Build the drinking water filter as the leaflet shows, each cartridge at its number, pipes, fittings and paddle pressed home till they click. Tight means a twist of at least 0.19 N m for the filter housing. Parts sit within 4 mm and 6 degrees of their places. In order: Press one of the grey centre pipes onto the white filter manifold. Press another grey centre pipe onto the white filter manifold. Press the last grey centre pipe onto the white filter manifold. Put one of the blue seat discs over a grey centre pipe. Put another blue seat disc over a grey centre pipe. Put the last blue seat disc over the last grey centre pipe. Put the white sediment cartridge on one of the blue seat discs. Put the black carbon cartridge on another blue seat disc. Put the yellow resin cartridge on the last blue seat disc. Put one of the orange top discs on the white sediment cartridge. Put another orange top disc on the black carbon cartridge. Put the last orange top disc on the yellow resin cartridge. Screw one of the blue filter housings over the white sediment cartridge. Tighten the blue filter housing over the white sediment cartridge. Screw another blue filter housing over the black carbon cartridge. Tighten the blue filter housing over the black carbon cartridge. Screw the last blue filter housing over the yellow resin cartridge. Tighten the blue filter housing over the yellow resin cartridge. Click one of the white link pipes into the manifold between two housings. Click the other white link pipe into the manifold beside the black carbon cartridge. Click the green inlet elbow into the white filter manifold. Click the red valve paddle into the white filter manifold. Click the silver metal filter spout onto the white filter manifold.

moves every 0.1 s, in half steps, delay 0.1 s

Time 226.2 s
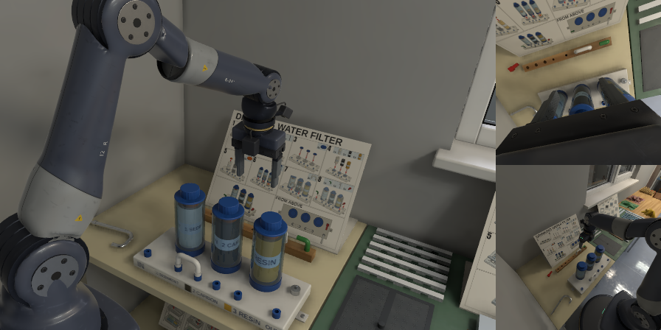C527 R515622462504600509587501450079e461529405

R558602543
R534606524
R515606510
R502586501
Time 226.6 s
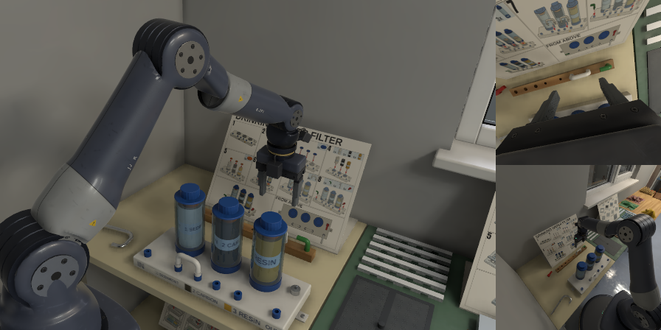C527 R526640470505600508587500450079e471539414

R498558499
R498530499
hold
hold
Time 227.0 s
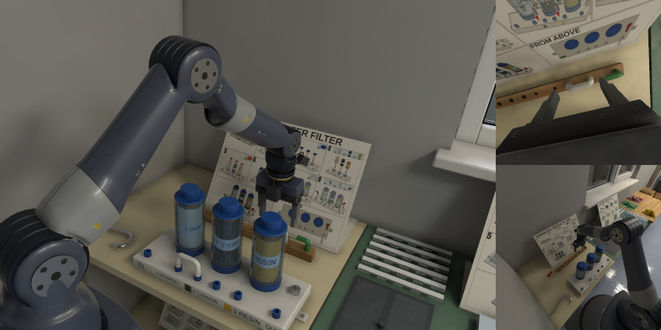C527 R526654471505599509587500450079e475545418

R500500497
R498508496
R497520495
R498534496
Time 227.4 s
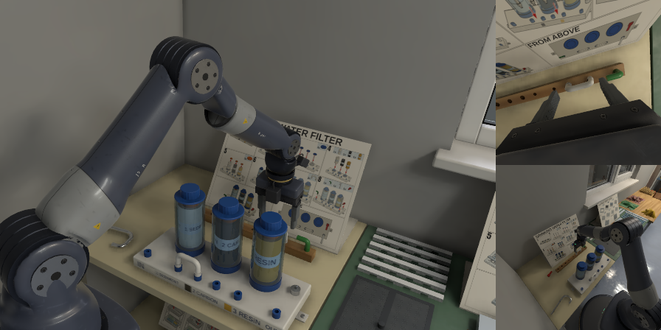C527 R526656470506599509587500450079e475546418

R500544497
R500538497
R498526499
R498512499
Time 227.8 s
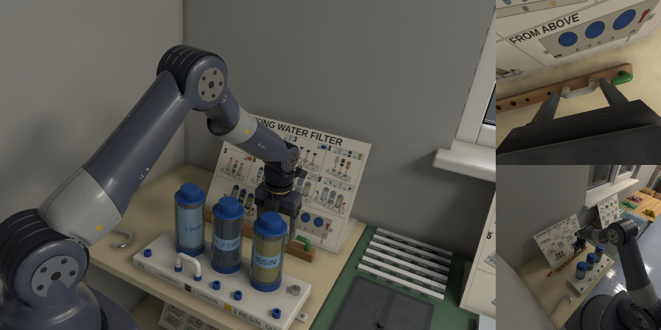C527 R526664470505599509587500450079e477550421

hold
hold
R501498498502500501460
R501498498502500501460
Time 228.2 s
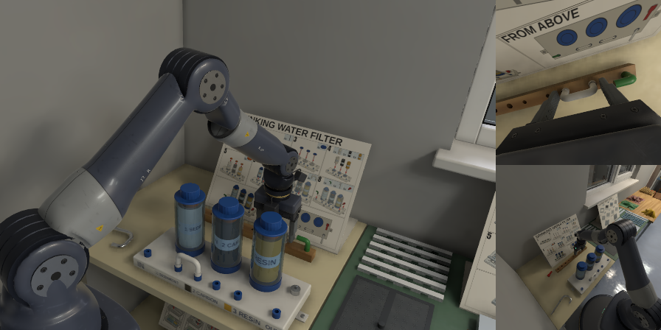C527 R526665470505599509587500450076e478550421

R498498499500500500460
R498498499500500500460
R498498499501500498490
R500498497501500498490
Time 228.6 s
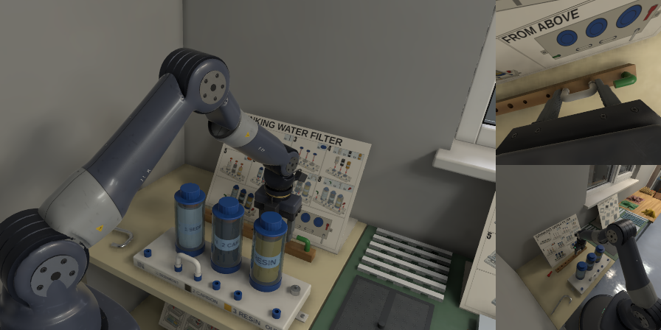C527 R526665470505599509587500450065e478550421

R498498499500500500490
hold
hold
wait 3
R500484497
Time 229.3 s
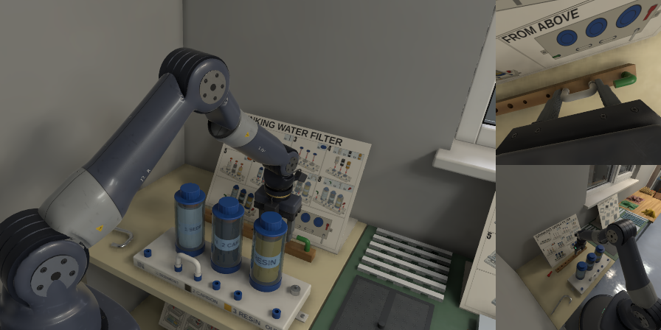C527 R526665470505599509587500450065e478550421

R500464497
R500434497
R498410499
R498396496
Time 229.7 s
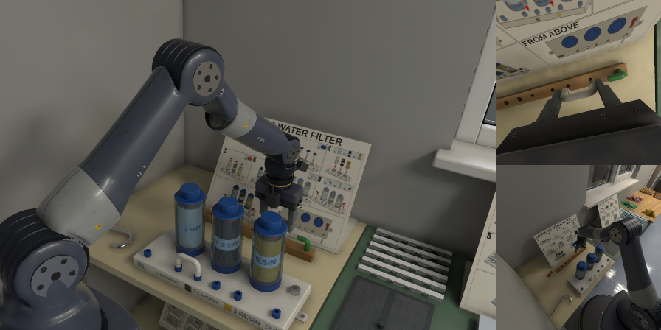C527 R526655470505599510587500450066e475546418

R493390489
R483388469
R472392448500500500490
R461404429500500500490
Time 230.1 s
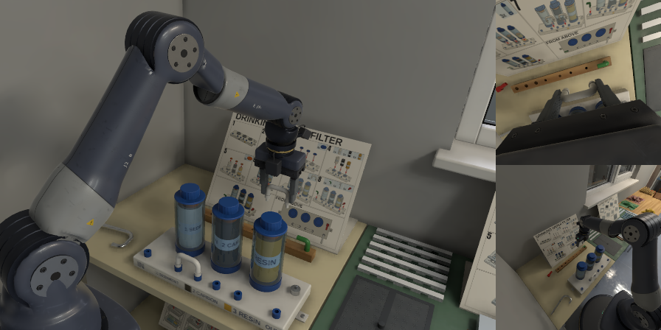C527 R524631466506599510587500450065e468535410

R452412419499500502490
R448424411
R445436401
R441462393
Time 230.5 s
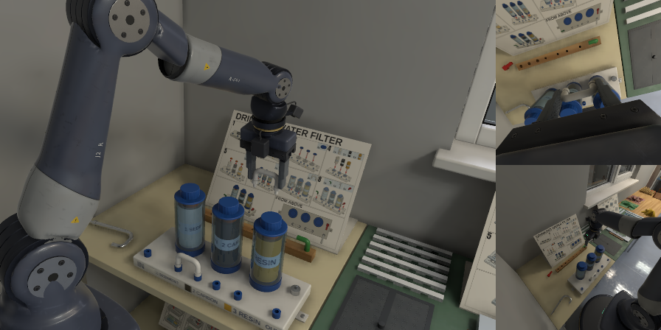C527 R512611445505599510586500450065e449519389

R440492392
R442528396
R447558405
R460584431
